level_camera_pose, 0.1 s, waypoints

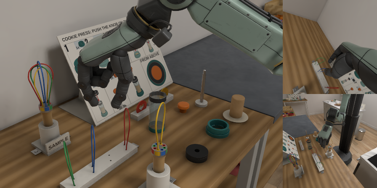R -73 314 574, -3 100 7, -99 -4 13, 12, tips 19 34 149, 20 78 150, 8 52 89, -13 48 80. Camera 567, 0 46 89, 100 0 0
R482578393497600507401496513012t500500500i500500500m500500500r500500500

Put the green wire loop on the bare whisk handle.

R470588395499600506400499503011t500501500i500498500m500501501r500500499
